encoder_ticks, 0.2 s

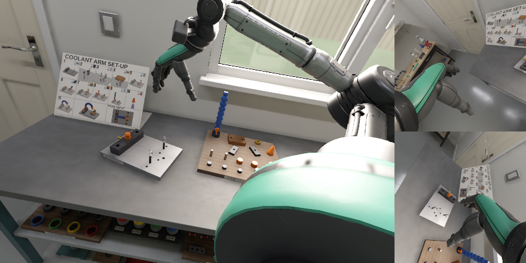R joints 38 104 -4 113 96 -76 7, 446 -422 313, -4 -21 -98, 98 18 -8, 96, tips 15 -12 123, 21 106 124, 4 106 125, -13 107 122, -28 104 102. L joints 121 -4 -49 55 51 -112 45, 556 -38 488, 0 0 -100, -100 0 0, 96, tips 15 12 123, 21 -106 124, 4 -106 125, -13 -107 122, -28 -104 102. Torso joints 200. Base. Head -53 26. Camera 135 -74 489, 45 -72 -53, -79 -60 14
2478,3234,2003,3331,3140,1181,2124,96,15,-12,123,21,106,124,4,106,125,-13,107,122,-28,104,102,3430,2008,1489,2675,2624,776,2559,96,15,12,123,21,-106,124,4,-106,125,-13,-107,122,-28,-104,102,200,0,0,2048,1441,2348

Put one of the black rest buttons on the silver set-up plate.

2584,3273,1841,3330,3145,1237,2093,96,15,-12,123,21,106,124,4,106,125,-13,107,122,-28,104,102,3430,2007,1489,2675,2624,776,2559,96,15,12,123,21,-106,124,4,-106,125,-13,-107,122,-28,-104,102,200,0,0,2048,1441,2347
